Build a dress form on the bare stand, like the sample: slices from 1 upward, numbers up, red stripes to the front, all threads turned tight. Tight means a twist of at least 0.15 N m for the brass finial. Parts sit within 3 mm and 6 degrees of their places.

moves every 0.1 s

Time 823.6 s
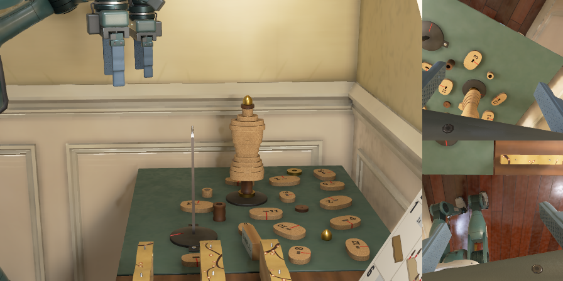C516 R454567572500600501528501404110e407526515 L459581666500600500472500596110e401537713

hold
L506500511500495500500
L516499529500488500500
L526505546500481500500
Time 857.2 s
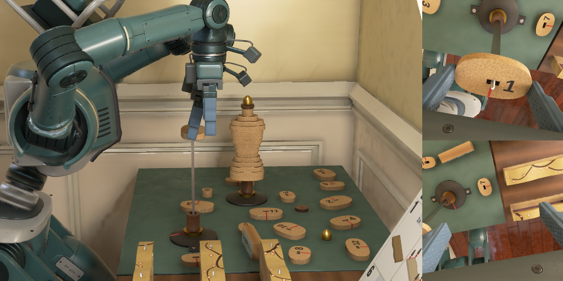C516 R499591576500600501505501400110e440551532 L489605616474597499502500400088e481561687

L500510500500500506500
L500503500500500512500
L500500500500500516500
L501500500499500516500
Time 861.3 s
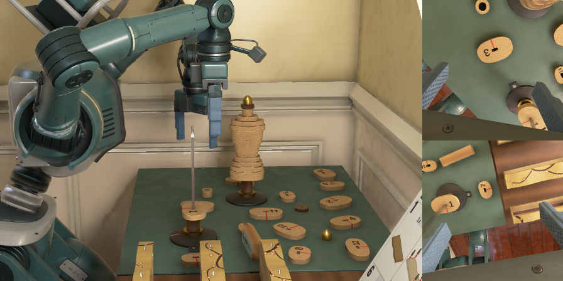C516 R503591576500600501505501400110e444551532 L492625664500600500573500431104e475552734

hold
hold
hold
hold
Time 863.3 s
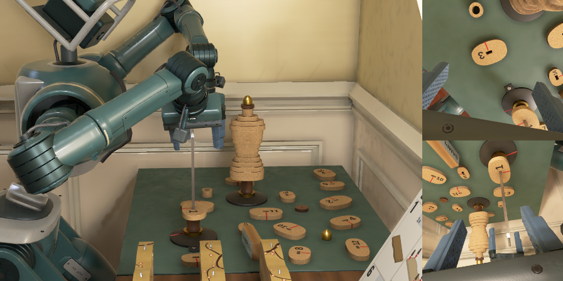C516 R494603588508576565400505507068e433592514 L495625664500600500573500431104e477552734

R531486512528532517500
R535483509529530518500
R537481505530527519500
R537482503530524519500
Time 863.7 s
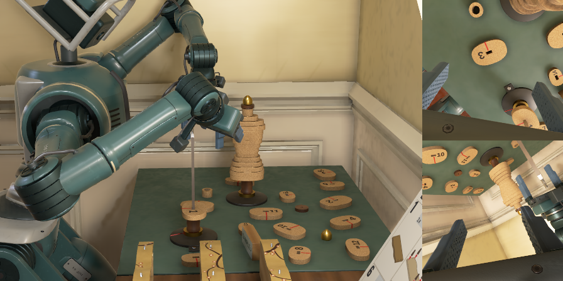C516 R508596591524549584415469542068e434602514 L495625664500600500573500431104e477552734

R531486500525519516500
R522490498517512511500e500498500
R511494499508506505500e498496499
Re500497500
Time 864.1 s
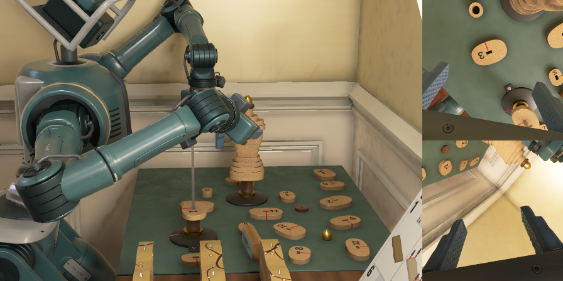C516 R518591591534530589431444545068e434602514 L495625664500600500573500431104e477552734

R501500500
hold
hold
hold
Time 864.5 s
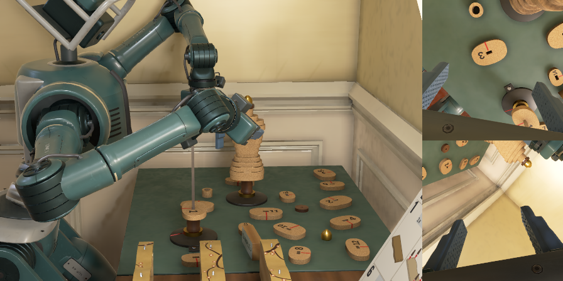C516 R518591591535530589431444546068e434602514 L495625664500600500573500431104e477552734

Re503507501
R499500501e505515502
R500500501501500500500e506520503
Re508517504
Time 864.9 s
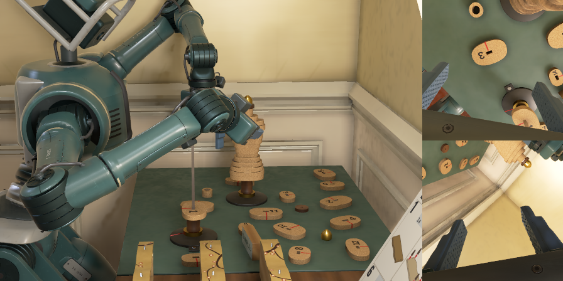C516 R518591591535530589431444546068e436607515 L495625664500600500573500431104e477552734

hold
hold
hold
R513489500504505501500
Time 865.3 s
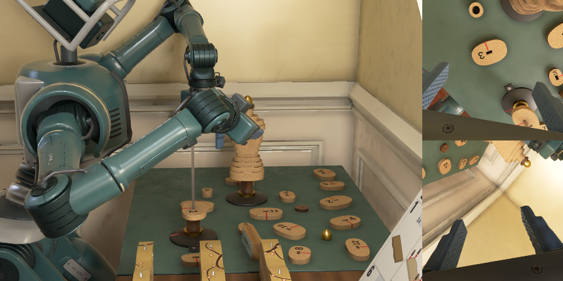C516 R518591591535529589431444545068e437609515 L495625664500600500573500431104e477552734

R527479501509509502500e514496502
R537477505511511503500e530512509
R541482511511510504500e542521516
R546486517510509505500
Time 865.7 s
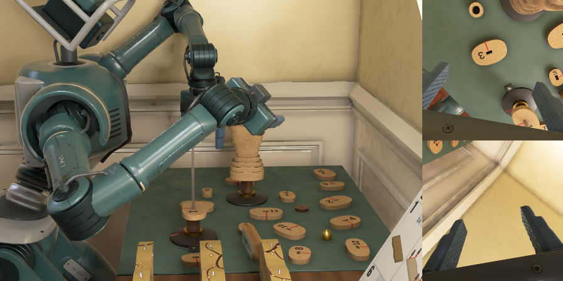C516 R531584592545519587440434546068e448613519 L495625663500600500573500431104e477552734

R553493528508508507500
R558503541505507508500
R557513551501506507500
R550522556497505506500
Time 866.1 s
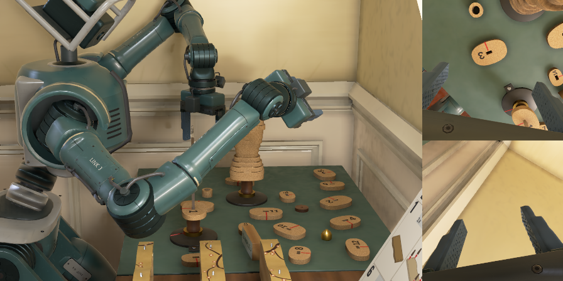C516 R554584607552517584452425545068e471616531 L495625664500600500573500431104e477552734

R543530558493504505500
R537537560489503504500
R531543559486502502500
R526548558483501500500
